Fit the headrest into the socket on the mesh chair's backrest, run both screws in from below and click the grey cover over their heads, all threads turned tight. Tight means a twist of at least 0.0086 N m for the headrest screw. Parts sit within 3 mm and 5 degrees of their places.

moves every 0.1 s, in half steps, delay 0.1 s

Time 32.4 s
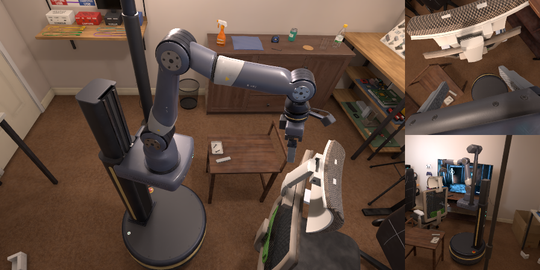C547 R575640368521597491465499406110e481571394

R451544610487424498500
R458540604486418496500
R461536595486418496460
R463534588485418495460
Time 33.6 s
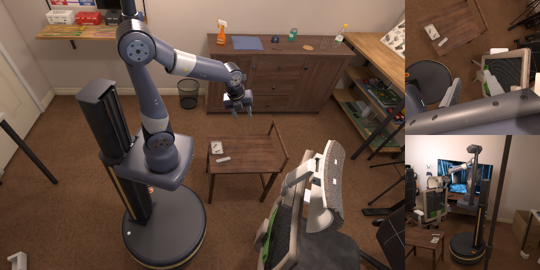C547 R547661428535593510594466492046e455568397

R471506573481420493500
R480514577479420494500
R488524583479420497500
R494538590479418500500
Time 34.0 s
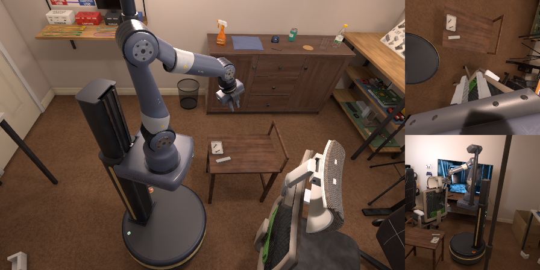C547 R541663445532593516578465552020e458568398

R500548596477418501500
R503564604479420503500
R503576606480424504500
R503586604481428503500
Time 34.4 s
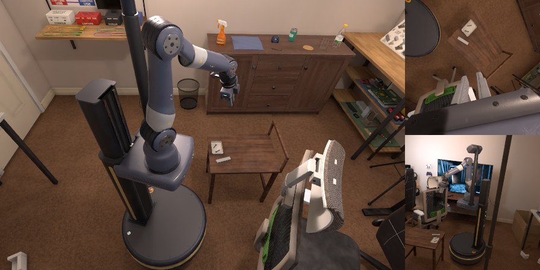C547 R540674466520597516532478592020e475570411

R501594598484434503500
R498598592486440505500
R494606590486442505500
R491610580488446505500
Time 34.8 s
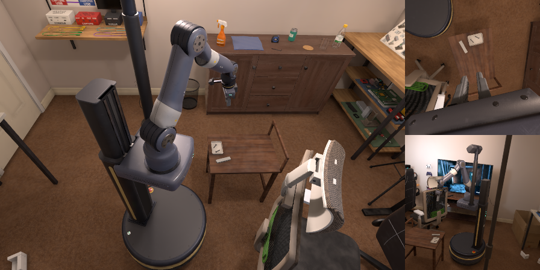C547 R540695488510599510482492598020e492581434

R487612573491450505500
R484614567491452505500
R480616563493456504500
R481604551494462502500
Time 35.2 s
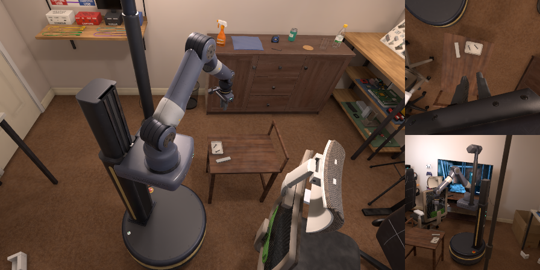C547 R538720506503600503445499584020e501600455

R484582536497470503500
R492546518499484501500
R498512504500496500500
R499500499
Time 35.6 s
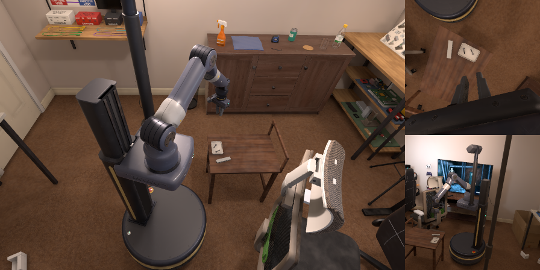C547 R534738514500600500428500569020e503615466

hold
hold
hold
R502498496
hold
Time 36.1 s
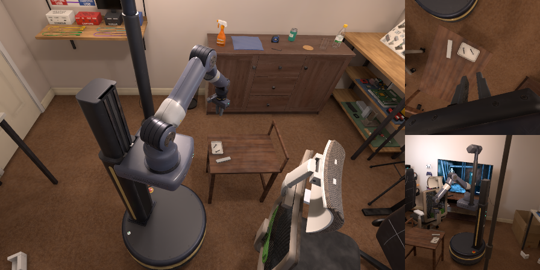C547 R534738514500600500428500569020e503616466

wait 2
R500500497
R500508497e501510501
R499518499e501522501
R500526500e500530500
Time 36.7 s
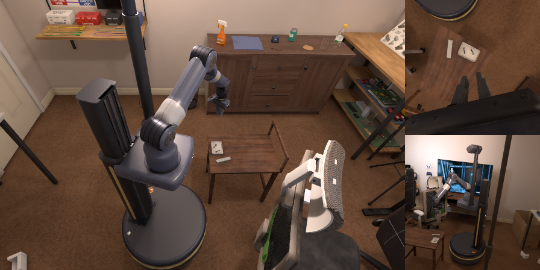C547 R535739514500600500428500569020e504616466

R500532500e500536500
R499540499e501542501
R499548499e503548503
R499546499e503548503
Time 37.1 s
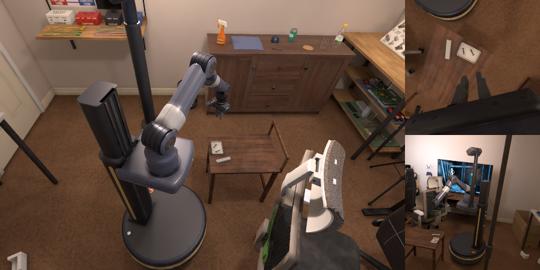C547 R535747514500600500428500569020e504624467

R500540497e500542500
R500540497e500544500
R500540500e500544500
R500540500e501544501
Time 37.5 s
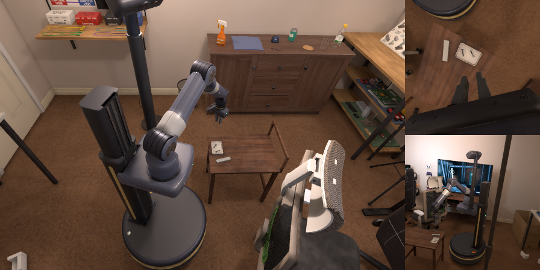C547 R535757514500600500428500569020e504634467

R499538499e500542500
R499542499e501544501
R499542499e501544501
R499538499e500542500
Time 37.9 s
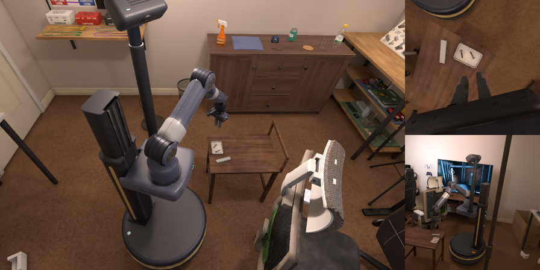C547 R535766514500600500428500569020e504643467

R499538499e500542500
R499540499e501544501
R500538500e500542500
R501542499e501546501
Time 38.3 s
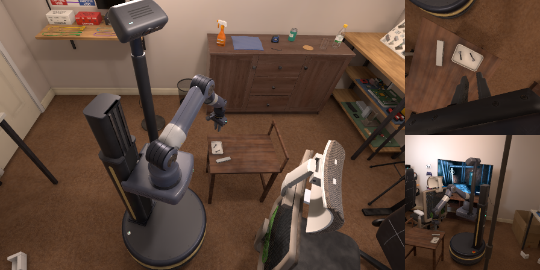C547 R535775514500600500428500569020e504652467

R500538497e500542500
R499538499e500542500
R499542499e501546501
R499542499e501544501
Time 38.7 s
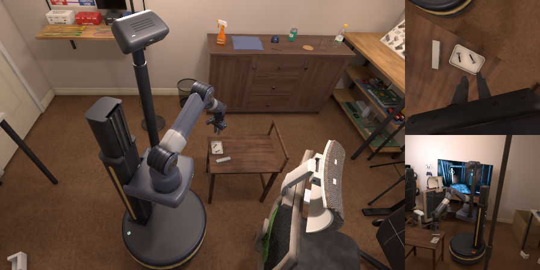C547 R535784514500600500428500569020e504662467

R500538500e500542500
R500538500e500542500
R499540499e500542500
R499536499e500538500
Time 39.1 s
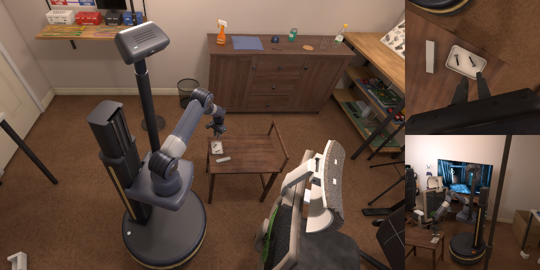C547 R535794514500600500428500569020e504671467

R499528499e499534499
R500518500e497524497
hold
hold
